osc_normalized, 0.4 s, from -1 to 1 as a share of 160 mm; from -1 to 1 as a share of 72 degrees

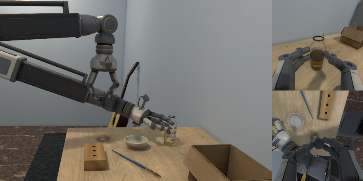R 626 58 177, 0 0 -100, -98 -18 0, 20, tips 0 -17 144, 12 21 146, -12 21 146. L 869 43 67, 82 -52 -26, -53 -85 1, 34, tips 0 26 145, 12 -27 146, -12 -25 146. Camera 562 -820 350, 20 97 -17, 98 -19 6

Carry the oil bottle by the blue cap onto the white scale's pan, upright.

[0.000, 0.000, 0.000, 0.000, 0.000, 0.000, 0.92, 0.000, 0.000, 0.000, 0.000, 0.000, 0.000, 0.000, 0.000, 0.000, -0.041, 0.054, 0.070, 0.000, 0.001, -0.004, 0.69, 0.000, 0.000, 0.000, 0.000, 0.000, 0.000, 0.000, 0.000, 0.000]
